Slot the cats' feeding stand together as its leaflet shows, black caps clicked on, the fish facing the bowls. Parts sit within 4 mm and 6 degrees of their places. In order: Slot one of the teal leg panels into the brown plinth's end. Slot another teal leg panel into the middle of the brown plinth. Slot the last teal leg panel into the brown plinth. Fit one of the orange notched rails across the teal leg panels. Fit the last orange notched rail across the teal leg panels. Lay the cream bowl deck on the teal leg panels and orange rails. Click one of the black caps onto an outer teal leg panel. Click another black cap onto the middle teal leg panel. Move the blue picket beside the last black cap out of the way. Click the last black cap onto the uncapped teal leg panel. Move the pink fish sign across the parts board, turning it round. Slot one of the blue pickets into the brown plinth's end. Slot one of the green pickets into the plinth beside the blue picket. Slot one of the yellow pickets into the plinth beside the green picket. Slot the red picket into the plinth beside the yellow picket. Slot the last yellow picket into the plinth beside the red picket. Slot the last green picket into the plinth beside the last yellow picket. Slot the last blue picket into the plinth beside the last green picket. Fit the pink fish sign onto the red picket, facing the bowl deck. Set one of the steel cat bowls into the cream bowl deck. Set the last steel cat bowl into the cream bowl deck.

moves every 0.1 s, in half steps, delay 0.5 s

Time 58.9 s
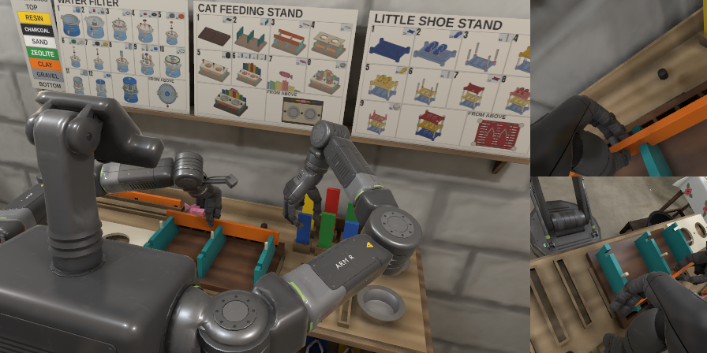C528 R531638452528596507407529476028t515525625i524568625m506568626r490540566l479539559e558605388 L467657474503600496479497402005t514465624i523446626m506444625r490457556l478458550e381618449

hold
hold
Lt502492498i499504499m499503499
L499498498t501500500i500501500m500501500
L499496498t500501500i500499500m500499500
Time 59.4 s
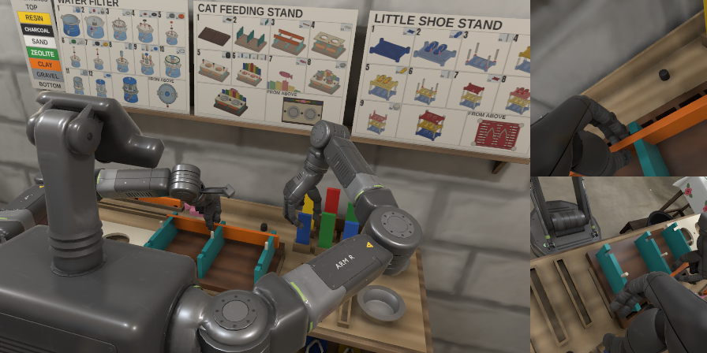C528 R531638452528596507407529476028t515525625i524568625m506568626r490540566l479539559e558605388 L467660473505600501479502402005t515465624i524445626m507444625r490457556l478458550e380619449

L498494499t500502500i500498500m500498500
L498478499t500502500i500498500m500497500
L496460499t500502500i500497500m500497500
L486440508502500499500t500504500i499493500m500495500r500502503l500502503
L468434521t500502499i499494499r500501503l500501503
L443458541502502501500i499496499r500502506l501502506
L422492557504502501500t500499500l501501503e431494490
L412512566l501502503e421504484
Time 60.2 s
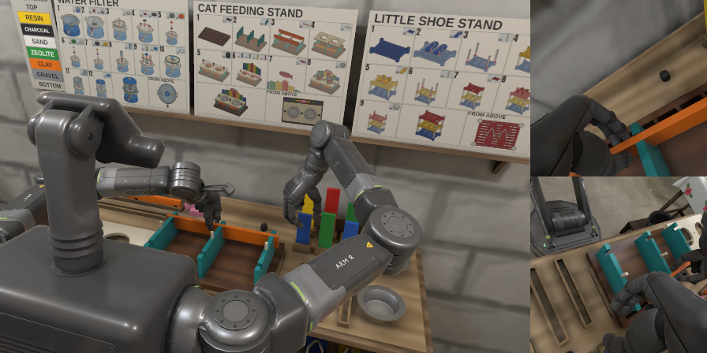C528 R531638452528596507407529476028t515525625i524568625m506568626r490540566l479539559e558605388 L467656474505600501479502402012t515468625i525442626m507440626r490457556l478458550e380617449

L410512566504502499500r500500502l501501503e422508480
L410512564504502501500m500501500r500500502e430510478
L410512566506502500500i500501500r500500502e433510477
L412512566506502500500r500500502l500500501e442508477
L412514566e448508477
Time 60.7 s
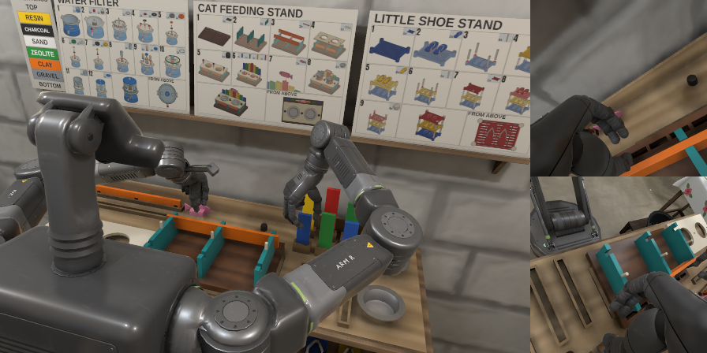C528 R531638452528596507407529476028t515525625i524568625m506568626r490540566l479539559e558605388 L452649485504600503478504402018t515469624i523437625m507437626r490459562l479461556e367613447

L412512566504502499500r500501501l500500501e454508477
L412514566506502500500e459508478
L410512566506502500500e466506480
L412514564504502501500e472508483
L412512566506502500500e480506487
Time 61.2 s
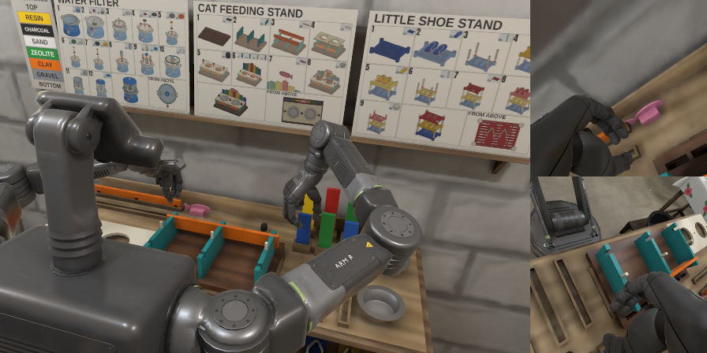C528 R531638452528596507407529476028t515525625i524568625m506568626r490540566l479539559e558605388 L430652503504600507476507403017t515469625i523438625m507437626r490459565l479461559e350615441

L414512563e485502490
L414512563506500500500
L416516563
L429528553504502499500
L450540537504502499500
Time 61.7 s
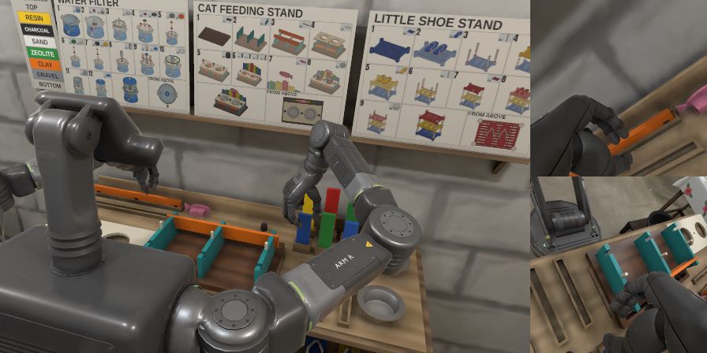C528 R530638452528596507407529476028t515525625i524568625m506568626r490540566l479539559e558605388 L407656520504599511474511404017t515469625i523438625m507437626r490460566l479461560e342617436

L472548518
L491546505
L501528498
hold
L501498498
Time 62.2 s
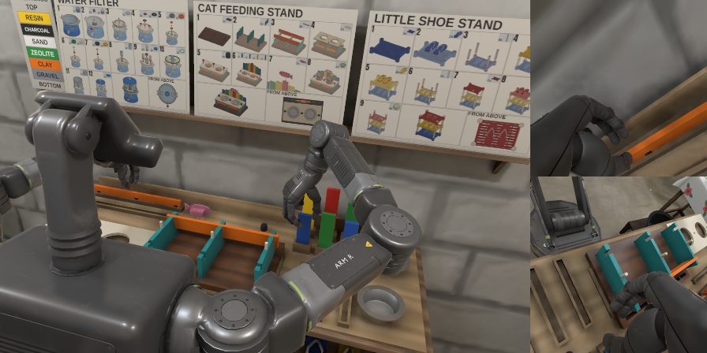C528 R530638452528596507407529476028t515525625i524568625m506568626r490540566l479539559e558605388 L388663535505599513473514405017t515469625i523438625m507437626r490460566l479461560e341620436

hold
hold
hold
hold
L503496497m500499500
